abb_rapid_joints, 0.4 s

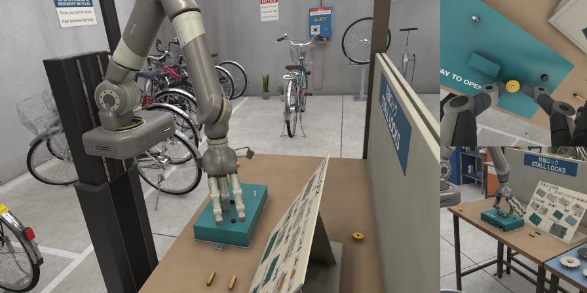R joints -18 29 -26 132 21 24 19, 458 -54 86, 4 -6 -100, 58 -81 7, 26, tips 0 -26 175, 30 124 157, 0 24 178, -30 124 157. Torso joints 851. Base. Camera 874 -759 599, -47 80 -38, 88 47 -10
MoveAbsJ [-18.4,29.4,-26.1,132.1,21.1,23.7,18.6], vmax, fine, tool0;
g_MoveTo 26.4;
Set_thumb [0.0,-25.8,175.5];
Set_index [30.3,124.0,157.3];
Set_middle [0.0,23.8,177.9];
Set_ring [-30.3,124.2,157.5];
Set_torso [850.7];
Set_base [0.0,0.0,0.0];

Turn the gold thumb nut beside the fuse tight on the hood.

MoveAbsJ [1.7,26.6,-7.0,132.9,7.1,20.0,-22.7], vmax, fine, tool0;
g_MoveTo 27.1;
Set_thumb [0.0,-26.0,175.5];
Set_index [30.3,124.5,156.8];
Set_middle [0.0,23.5,178.2];
Set_ring [-30.3,124.6,157.0];
Set_base [0.1,0.0,0.0];
